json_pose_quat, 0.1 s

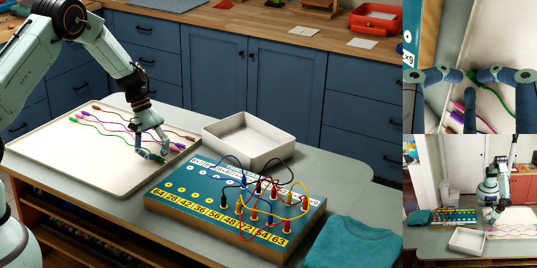R 499 -93 824, -12 -49 -87, 21 84 -50, 23, tips 0 -19 132, 17 10 133, -17 10 133. Base. Camera -552 -984 1669, 71 50 -49, 57 -82 -2
{"arm": {"position": [0.499, -0.093, 0.824], "rotation": [0.030, -0.118, -0.959, 0.257], "gripper": 0.023, "thumb": [0.000, -0.019, 0.132], "index": [0.017, 0.010, 0.133], "middle": [-0.017, 0.010, 0.133]}, "base": [0.000, 0.000, 0.000]}

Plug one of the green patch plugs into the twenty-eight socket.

{"arm": {"position": [0.499, -0.093, 0.818], "rotation": [0.029, -0.115, -0.960, 0.256], "gripper": 0.024, "middle": [-0.018, 0.010, 0.132]}}
